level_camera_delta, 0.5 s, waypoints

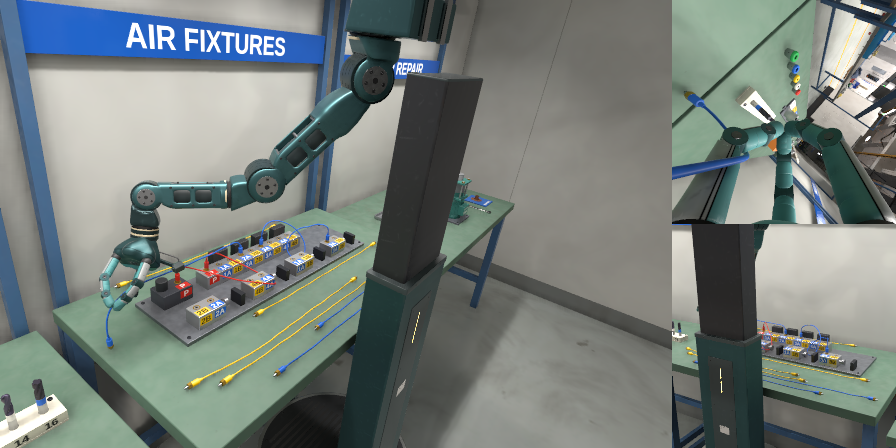R -401 567 732, -9 56 -83, -6 -83 -55, 3, tips 0 -10 152, 8 5 153, -8 5 153. Base. Camera 730, 5 41 91, 99 -12 0

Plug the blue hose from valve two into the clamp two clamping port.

R513505515503498499501t500500500i500500500m500500500 B500500500
